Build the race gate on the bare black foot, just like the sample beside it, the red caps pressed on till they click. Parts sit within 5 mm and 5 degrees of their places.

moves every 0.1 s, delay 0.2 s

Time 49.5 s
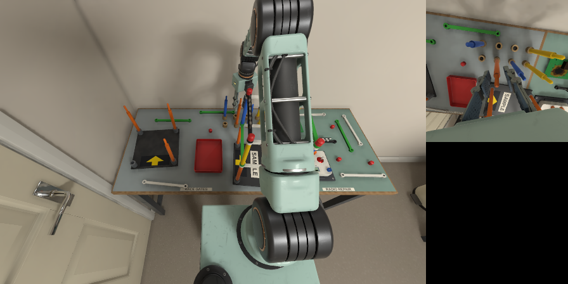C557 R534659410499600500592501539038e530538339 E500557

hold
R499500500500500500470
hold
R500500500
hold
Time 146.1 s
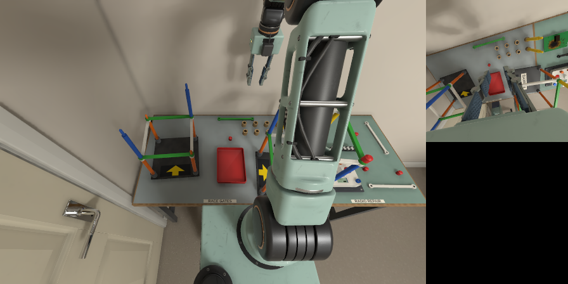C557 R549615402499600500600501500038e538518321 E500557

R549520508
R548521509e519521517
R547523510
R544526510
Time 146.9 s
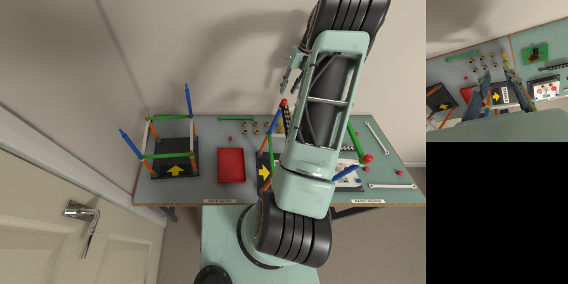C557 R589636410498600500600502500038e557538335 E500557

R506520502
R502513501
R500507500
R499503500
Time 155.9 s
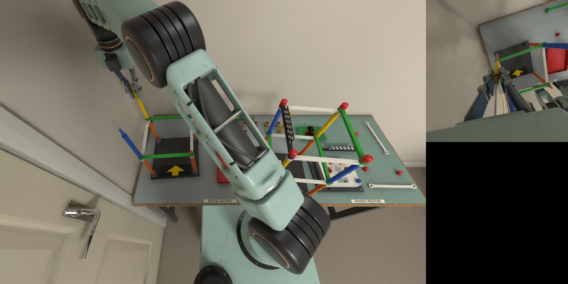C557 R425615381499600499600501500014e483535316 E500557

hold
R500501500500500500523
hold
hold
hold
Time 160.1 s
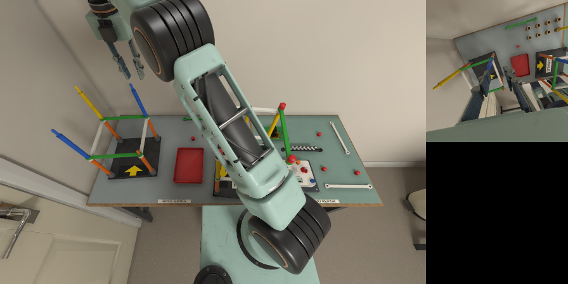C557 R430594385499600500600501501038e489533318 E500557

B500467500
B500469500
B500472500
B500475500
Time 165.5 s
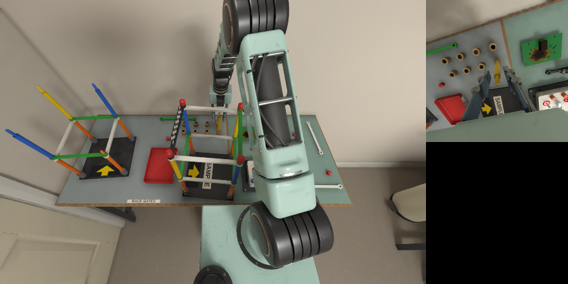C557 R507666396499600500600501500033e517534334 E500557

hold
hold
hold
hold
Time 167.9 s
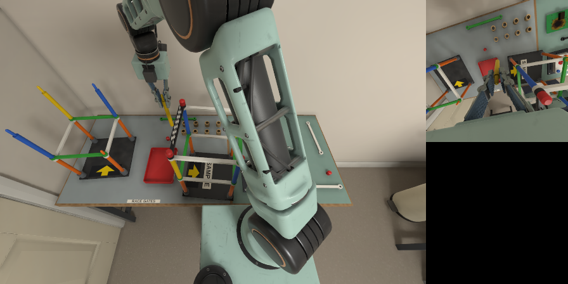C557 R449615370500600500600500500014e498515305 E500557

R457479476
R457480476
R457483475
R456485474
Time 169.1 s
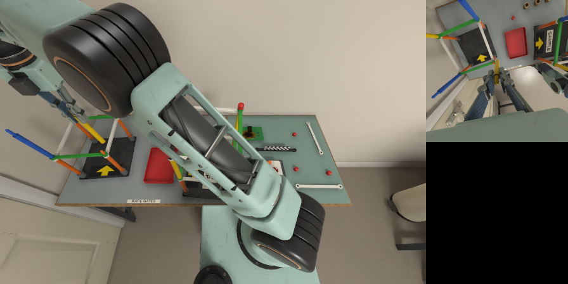C557 R394601337500600499600500501014e471531296 E500557

R499509499
R500505500
R500503500
hold
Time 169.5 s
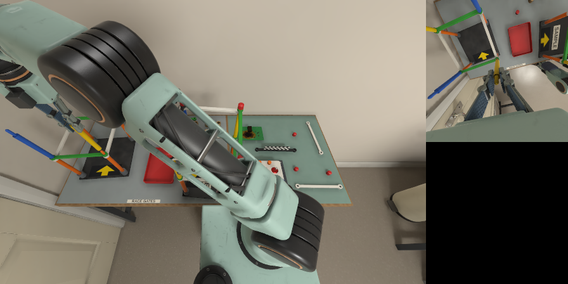C557 R391606335500600499600500501014e470532296 E500557

hold
R500500500
hold
hold
R500501500
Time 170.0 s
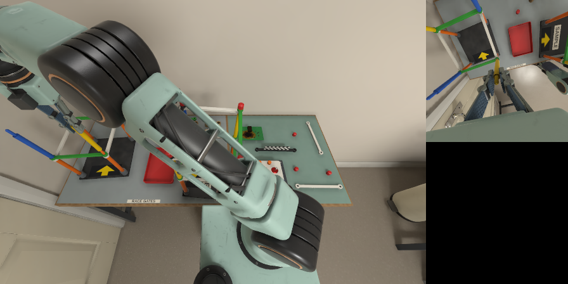C557 R391607335499600499600501501014e470532296 E500557

R500502500
R500504500
R500505500
R500505500
R500505500
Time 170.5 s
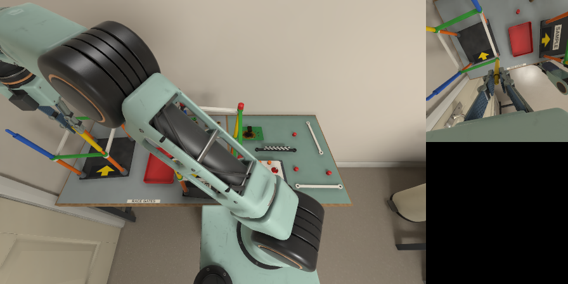C557 R391608335500600499600500501014e470533296 E500557

R500506500
R500506500
R500505500
R500505500
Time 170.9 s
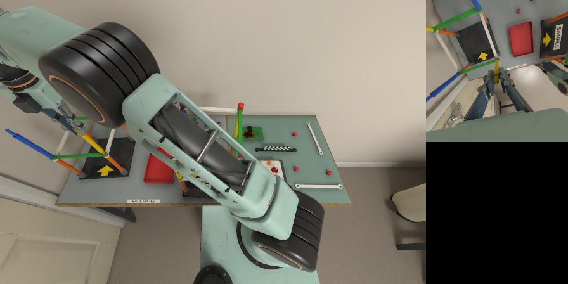C557 R391611335500600499600500501014e470533296 E500557

R500505500
R500505500
R500505500
R500505500
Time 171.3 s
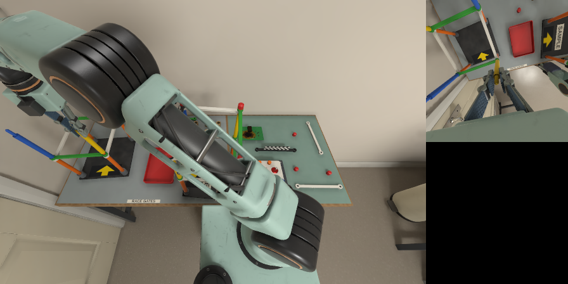C557 R391613335500600499600500501014e470533296 E500557

R500504500
R500502500
hold
hold
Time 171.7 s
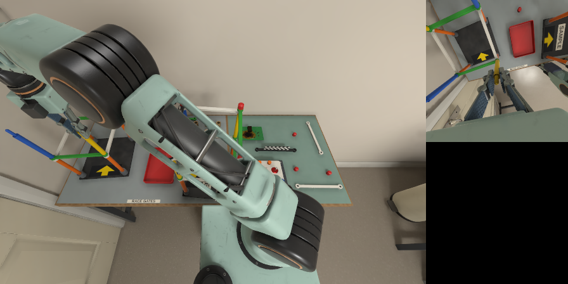C557 R391615335499600499600501501014e469533297 E500557

R500500500500500500521
hold
hold
hold
hold
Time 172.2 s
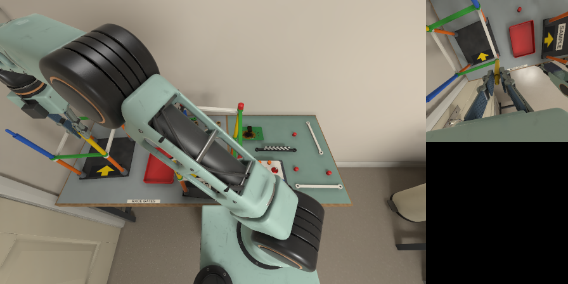C557 R391615335499600499600501501027e470533296 E500557

hold
R500495500
R500485500
R502471501
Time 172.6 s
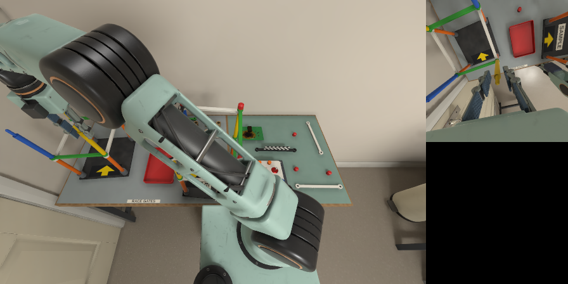C557 R391615335500600499600500501036e470533296 E500557

R504459502
R509452505
R515451509
R523455513
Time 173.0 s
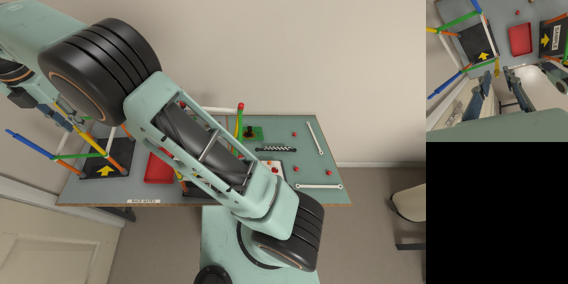C557 R393601335499600499600501501036e472530296 E500557

R531461517
R538470521
R543479523
R547488524
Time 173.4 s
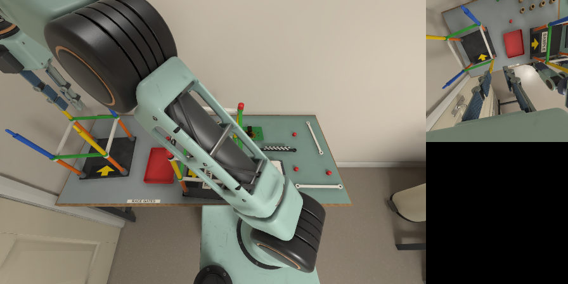C557 R404582342499600499600501501036e480523298 E500557

R548495524
R548500524
R548503524
R549506523e522487496
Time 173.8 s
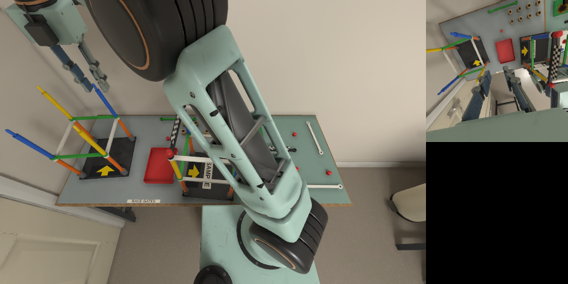C557 R424578352499600499600501501036e494514297 E500557

R549508521
R549510520
R549511520
R549511519
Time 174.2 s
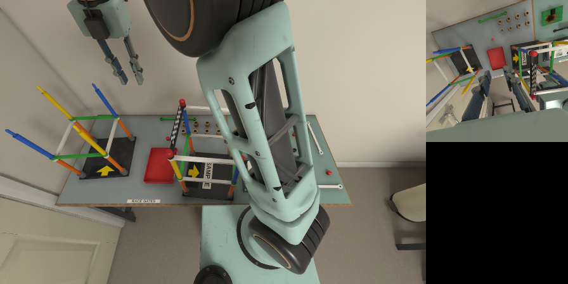C557 R445581362499600499600501501036e504508296 E500557

R549512519
R550512518
R550513517
R550514515
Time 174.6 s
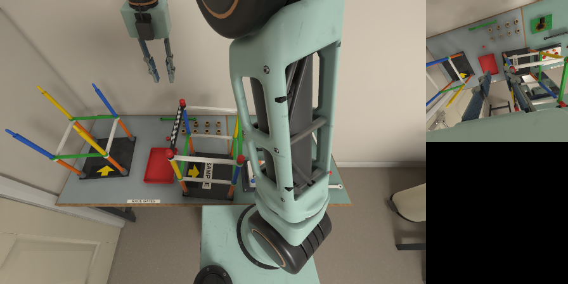C557 R467586371499600499600501501036e512506296 E500557

R549514515
R550514514
R550515513500499499500
R550515512
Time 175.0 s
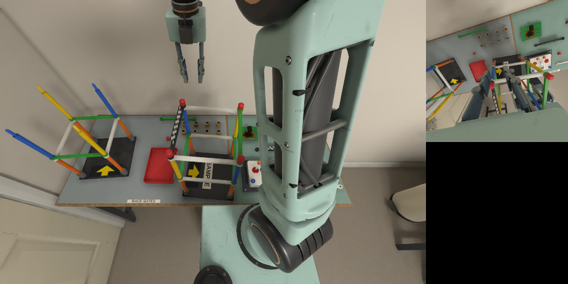C557 R488592378499600499600501501036e519505297 E500557

R550516512
R550517511
R550517510
R550518509
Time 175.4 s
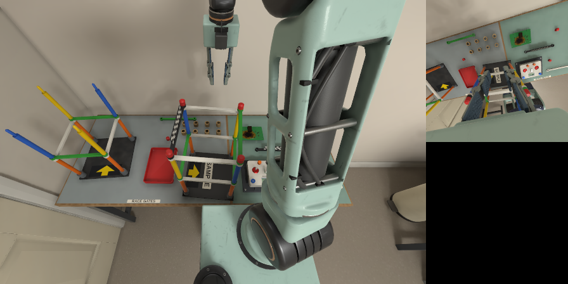C557 R510599383499600499600501501036e524505300 E500557

R550518509501499500500
R551519508
R551520507
R549521506
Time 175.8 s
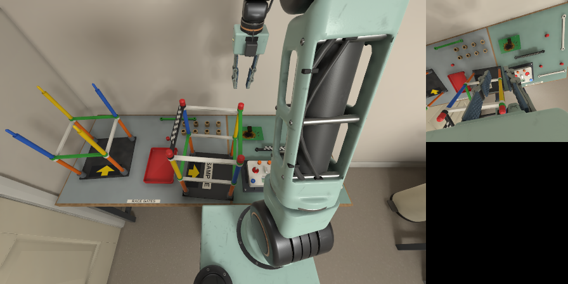C557 R532607387499600500600501502036e529507306 E500557

R549521506
R549521505
R549522505
R549523504500499499500
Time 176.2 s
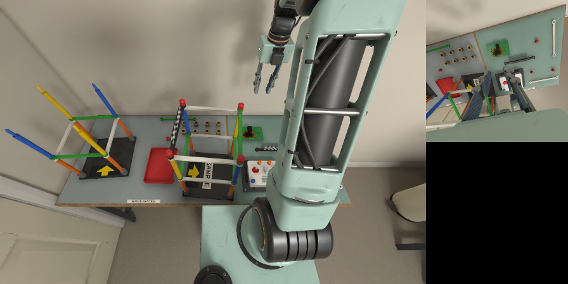C557 R554616390498600500600502502036e536511313 E500557

R548524503e517515518
R548525502e519517518
R548525501e522518517
R548526501
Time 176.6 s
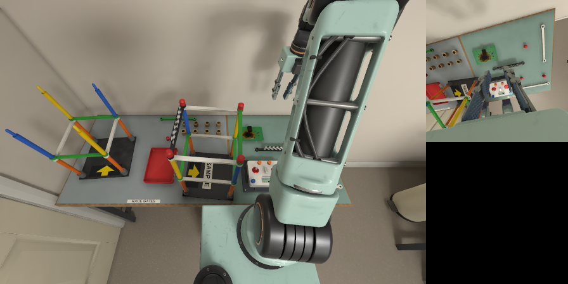C557 R575626392499600500600501503036e545518321 E500557

R547527501501499500500
R546529500
R546529499
R545530499
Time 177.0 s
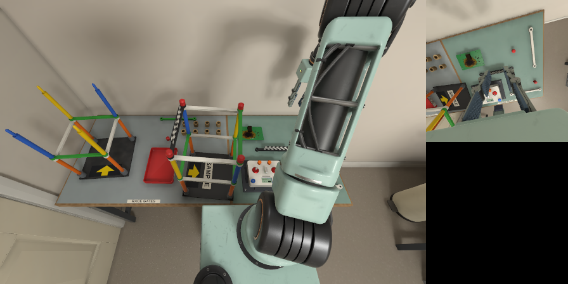C557 R596638392498600500600502504036e557528328 E500557

R544531498
R543533498
R541534498
R539537498500499499500
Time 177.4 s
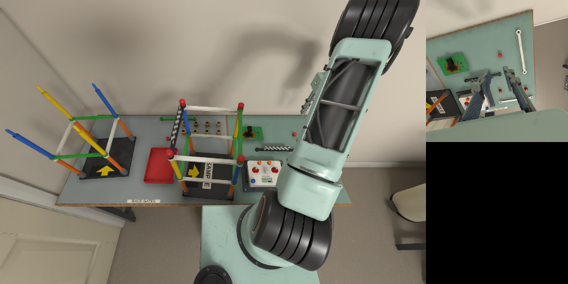C557 R616651392498600500600502504036e570541332 E500557

R538539498
R534542498
R530544497
R523543498
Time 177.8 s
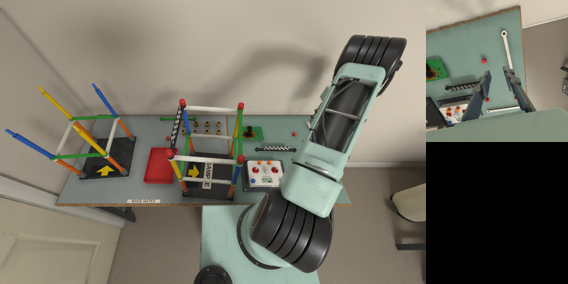C557 R633668391498600500600502505036e582559335 E500557

R515539499
R508531500
R504522500
R501513501
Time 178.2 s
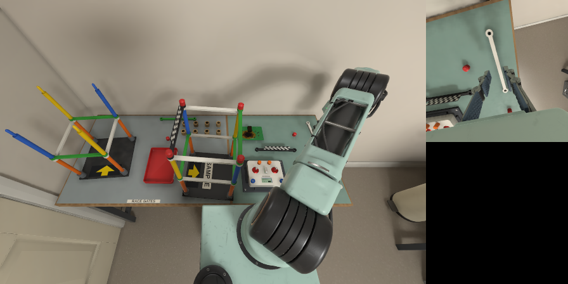C557 R641686390498600500600502505036e588576335 E500557

R500507501
R500503500
hold
R500500500
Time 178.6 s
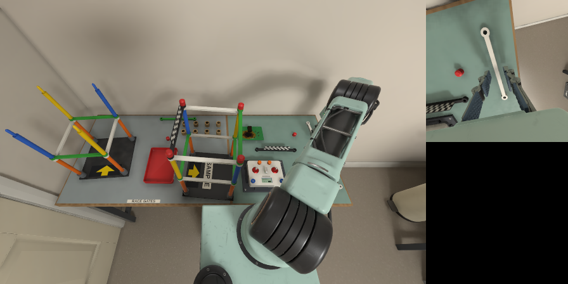C557 R642691390499600500600501505036e589579335 E500557

hold
hold
R500501500
R499504500
R499505499
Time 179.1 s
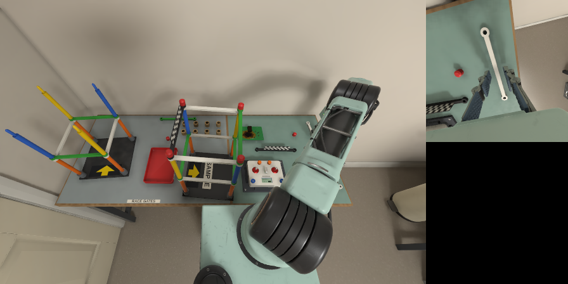C557 R642691390499600500600501505036e589579335 E500557

R499505499
R499505499
R499506500
R500506500501499500500
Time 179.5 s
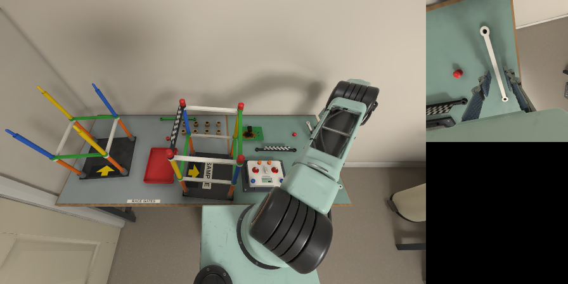C557 R642693390499600500600501505036e589580335 E500557

R500505500
R501503500500500500500
hold
R500501500
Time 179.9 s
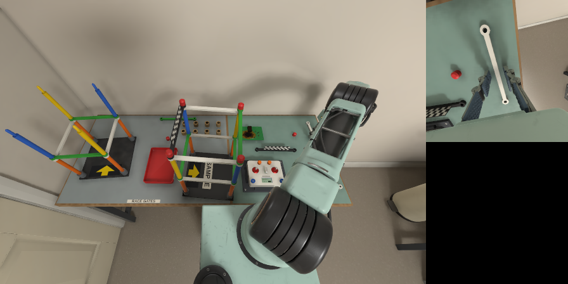C557 R642696390499600501600501506036e589582335 E500557

hold
hold
R500500500500500500464
hold
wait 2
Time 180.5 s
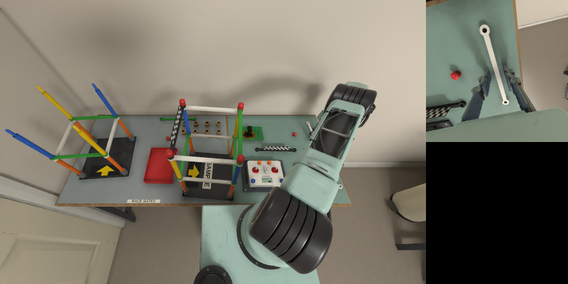C557 R642696390499600501600501505033e589582335 E500557

hold
hold
hold
hold
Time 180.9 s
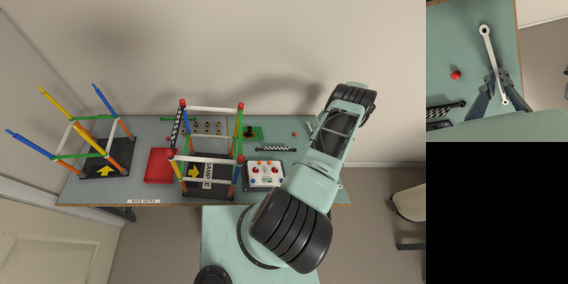C557 R642696390499600501600501505011e589582335 E500557

hold
hold
R500490500
R498478500
R493464502
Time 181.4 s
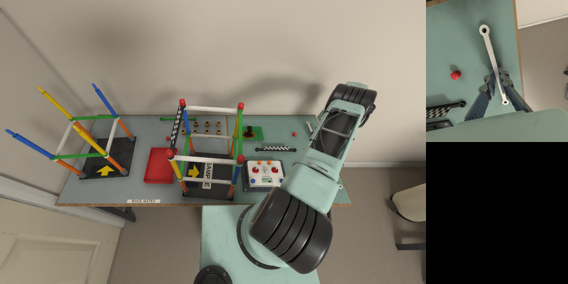C557 R642695389499600501600501505011e589581335 E500557

R486457502
R478454503e479455503
R471455503
R466458504
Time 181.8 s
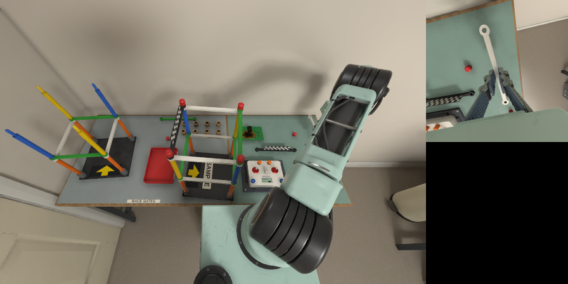C557 R636677391500600501600500506011e583563335 E500557

R463461504
R461463505
R459464506
R458465506
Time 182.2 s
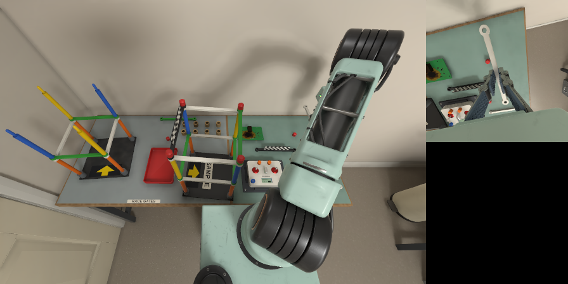C557 R620660392500600501600500506011e572545334 E500557

R457467505
R457468504
R456468505
R456469505
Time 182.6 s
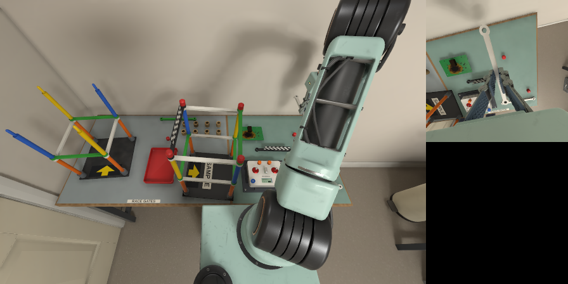C557 R602645394499600501600501506011e559532331 E500557

R455471505
R454471504
R455472504
R454472504
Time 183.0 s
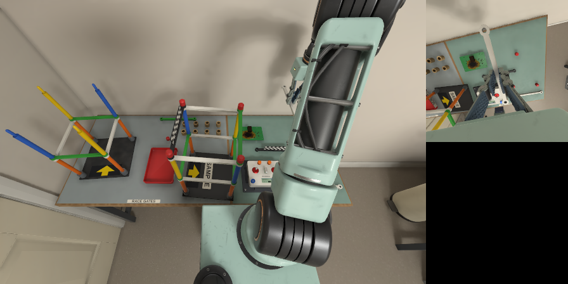C557 R582632396499600501600501506011e547523325 E500557

R454472503
R453472502
R454473501
R454473501
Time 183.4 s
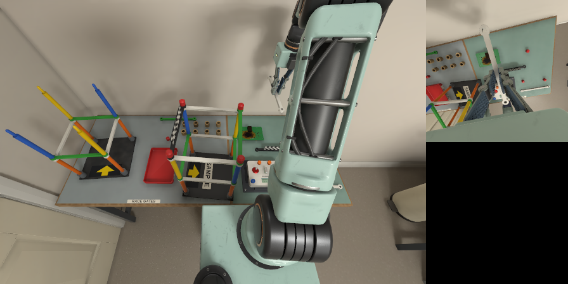C557 R561620397499600500600501506011e538516320 E500557

R453473500
R453474497
R453475495
R452476491
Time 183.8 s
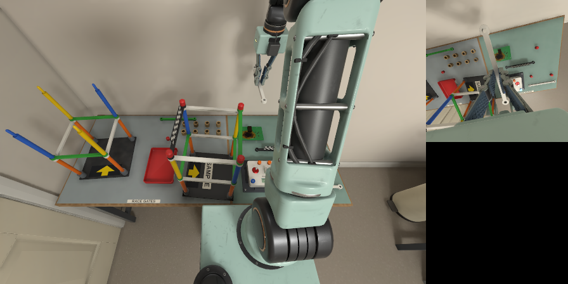C557 R541608397499600500600501506011e531512314 E500557

R451478488
R451481486
R451485485499499500500
R451487485
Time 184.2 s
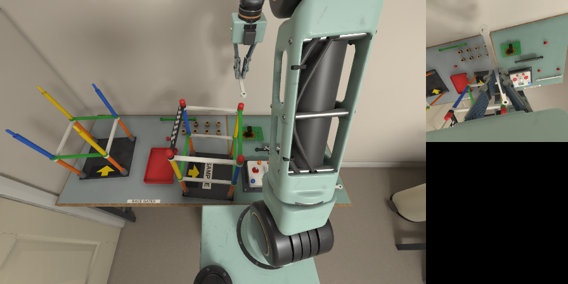C557 R520598392499600500600501506011e525508306 E500557

R450488485
R450489486
R449489488e483501494
R448490489
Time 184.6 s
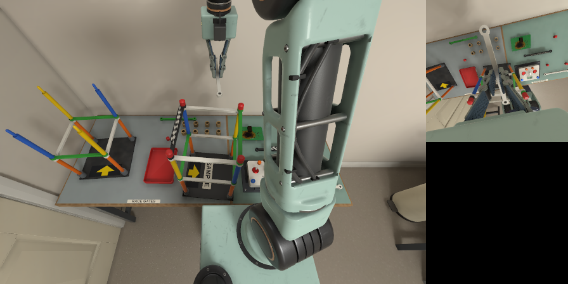C557 R498593385500600500600500507011e519507302 E500557

R447491490
R448492490500499500500
R447492490
R447493491
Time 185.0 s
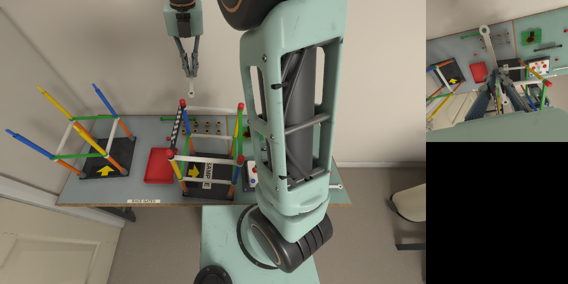C557 R475588380500600499600500507011e511508301 E500557

R447494492
R446497492
R448500492
R458502494
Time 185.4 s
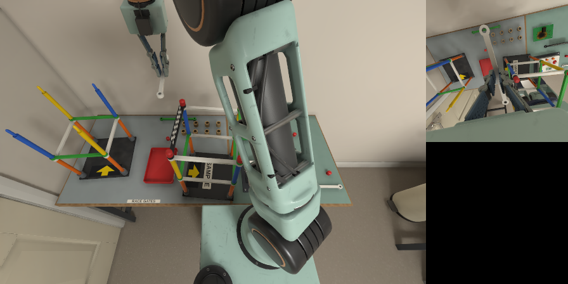C557 R452586376500600499600500508011e501514304 E500557

R471503496
R485502498
hold
hold
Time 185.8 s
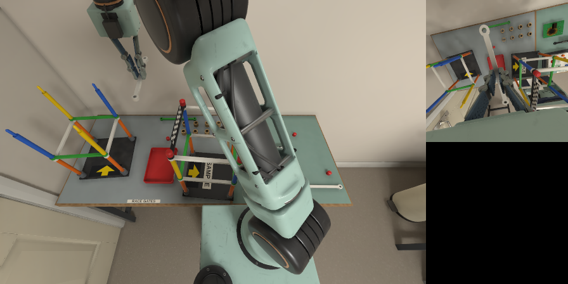C557 R439587374500600499600500508011e494519307 E500557

hold
hold
hold
B500501500
B498505500
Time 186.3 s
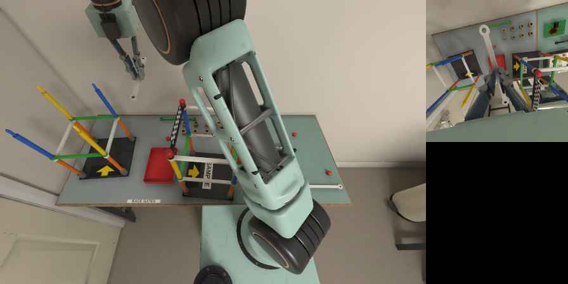C557 R439587374500600499600500508011e494519307 E500557

B496512500
B493519500
B492524500
B490528499
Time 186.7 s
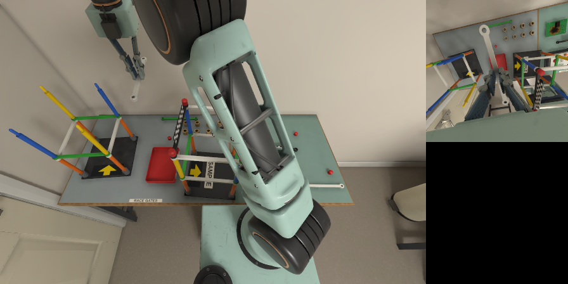C557 R439587374499600499600501508011e494519307 E500557

B489532499
B488534499
B489534500
B489534500
